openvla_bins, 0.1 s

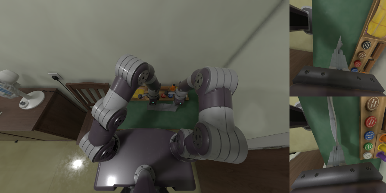R 232 61 758, 1 53 85, 0 -85 53, 2. L 55 57 762, 0 53 85, 0 -85 53, 2. Base. Head 0 58. Camera 847, 0 -53 -85

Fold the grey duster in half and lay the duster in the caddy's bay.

116 126 129 128 128 128 8 116 126 130 128 128 128 8 128 128 128 128 128
